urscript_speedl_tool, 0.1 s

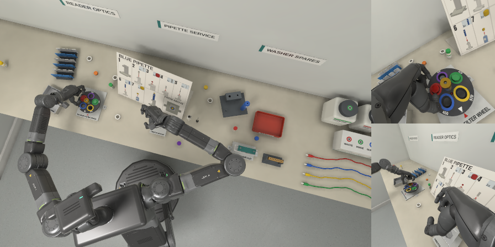R -209 1131 232, -63 75 -20, -31 -1 95, 25, tips 17 19 106, 16 75 107, 6 44 74, -10 40 66, -21 39 60. L -593 1288 393, 24 97 -8, -36 1 -93, 26, tips 15 -18 107, 17 -75 108, 6 -44 67, -10 -41 59, -22 -40 54. Base. Camera 1357, 0 98 18, 100 0 0

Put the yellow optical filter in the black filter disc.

speedl(in_tool([-0.168, -0.107, -0.137, -0.15, -0.03, 0.16]), a=5) # right
rq_move(188) # right
set_thumb([0.000, 0.000, 0.000]) # right
set_index([0.000, 0.000, 0.000]) # right
set_middle([0.000, 0.000, 0.000]) # right
set_ring([0.000, 0.000, 0.000]) # right
set_little([0.000, 0.000, 0.000]) # right
speedl(in_tool([0.012, 0.094, -0.174, 0.04, 0.29, -0.36]), a=5) # left
rq_move(180) # left
set_thumb([0.000, 0.000, 0.000]) # left
set_index([0.000, 0.000, 0.000]) # left
set_middle([0.000, -0.011, 0.009]) # left
set_ring([0.000, 0.000, 0.000]) # left
set_little([0.000, 0.000, 0.000]) # left
set_base([0.000, 0.000, 0.00])
